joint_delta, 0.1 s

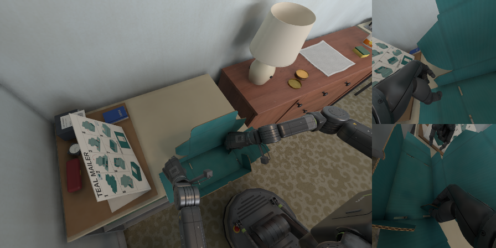R joints 78 3 -84 86 52 -61 23, 476 163 846, 13 -6 -99, 49 87 1, 0, tips 15 38 123, 17 50 125, 6 45 63, -10 43 56, -22 42 51. L joints 32 86 -38 106 67 -34 41, 498 433 882, 20 -22 -95, -97 -15 -17, 27, tips 15 -17 124, 15 -76 126, 6 -43 74, -10 -40 66, -21 -39 59. Torso joints 244. Base. Camera 308 523 1629, 43 -25 -87, -45 -89 4

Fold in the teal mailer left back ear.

R496498499493508502496500t507524489i505474486m500500500r500499500l500500500 L495450496468440496526500t500500500i500500500m500500500r500500500l500500500 B500500500
